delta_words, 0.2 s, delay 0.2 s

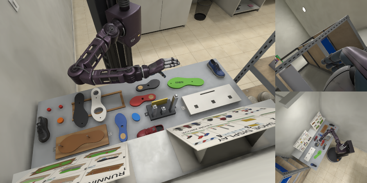R 137 549 479, 84 53 5, 51 -82 25, 81, tips 13 -10 103, 18 89 104, 3 90 105, -10 90 102, -24 88 86. Base. Camera 1640, -4 84 54, 100 4 0

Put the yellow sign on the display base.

R left 58 down 4 near 52 tipaway 39 cw 21 tipleft 7t500500500i500500500m500500500r500500500l500500500 B500500500
